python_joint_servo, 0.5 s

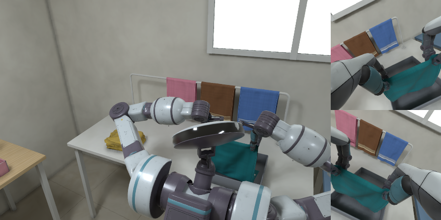R joints 118 50 -52 137 71 -102 79, 582 -110 1063, 4 16 -99, 100 0 4, 0, tips 21 49 153, 30 66 154, 6 65 154. L joints 139 51 -76 136 75 -90 88, 581 75 1063, 3 -15 -99, -100 -1 -3, 0, tips 22 -48 153, 30 -66 154, 6 -61 155. Torso joints 292. Base. Camera -554 -242 1816, 78 43 -44, 46 -88 -4
right.servo_j([2.055, 0.874, -0.907, 2.393, 1.238, -1.781, 1.386])
right.gripper.move(0.000)
right.move_thumb(0.021, 0.049, 0.153)
right.move_index(0.030, 0.066, 0.154)
right.move_middle(0.006, 0.065, 0.154)
left.servo_j([2.429, 0.886, -1.333, 2.378, 1.310, -1.574, 1.543])
left.gripper.move(0.000)
left.move_thumb(0.022, -0.048, 0.153)
left.move_index(0.030, -0.066, 0.154)
left.move_middle(0.006, -0.061, 0.155)
torso.move(0.292)
base.move(0.000, 0.000, 0.000)

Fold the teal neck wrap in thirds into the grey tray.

right.servo_j([2.047, 0.879, -0.908, 2.417, 1.239, -1.785, 1.402])
right.move_thumb(0.023, 0.058, 0.150)
right.move_index(0.030, 0.060, 0.153)
right.move_middle(0.006, 0.063, 0.153)
left.servo_j([2.428, 0.892, -1.338, 2.402, 1.310, -1.572, 1.563])
left.move_thumb(0.023, -0.057, 0.150)
left.move_index(0.029, -0.061, 0.152)
left.move_middle(0.007, -0.057, 0.153)
